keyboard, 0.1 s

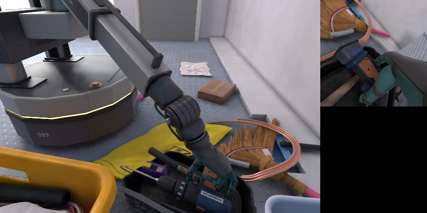R 134 457 351, -14 98 -13, 95 10 -29, 93, tips 15 -10 122, 24 103 119, 6 105 123, -9 31 78, -18 32 71. Camera 559, -1 50 86, 100 1 0

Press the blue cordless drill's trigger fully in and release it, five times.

> a2 w1
